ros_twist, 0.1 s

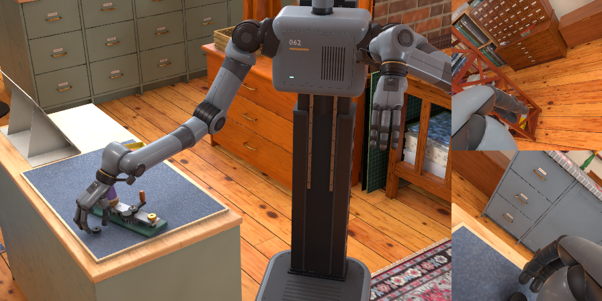R 552 -593 41, 0 0 -100, 77 -64 -1, 37, tips 17 20 124, 26 73 125, 6 73 125, -13 41 66. L 557 215 431, 0 1 -100, -100 1 0, 96, tips 17 13 122, 29 -106 123, 6 -107 125, -18 -107 121. Base. Camera 1976 252 1094, -85 -26 -45, -27 96 -3

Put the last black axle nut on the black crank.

right_twist: {linear: {x: 0.004, y: 0.004, z: -0.023}, angular: {x: 0.00, y: 0.00, z: 0.00}}
right_gripper: {position: 0.037}
right_thumb: {thumb_x: 0.000, thumb_y: 0.000, thumb_z: 0.000}
right_index: {index_x: 0.000, index_y: 0.000, index_z: 0.000}
right_middle: {middle_x: 0.000, middle_y: 0.000, middle_z: 0.000}
right_ring: {ring_x: 0.000, ring_y: 0.000, ring_z: 0.000}
left_twist: {linear: {x: 0.000, y: 0.000, z: 0.000}, angular: {x: 0.00, y: 0.00, z: 0.00}}
left_gripper: {position: 0.096}
left_thumb: {thumb_x: 0.000, thumb_y: 0.000, thumb_z: 0.000}
left_index: {index_x: 0.000, index_y: 0.000, index_z: 0.000}
left_middle: {middle_x: 0.000, middle_y: 0.000, middle_z: 0.000}
left_ring: {ring_x: 0.000, ring_y: 0.000, ring_z: 0.000}
cmd_vel: {linear: {x: 0.000, y: 0.000}, angular: {z: 0.00}}
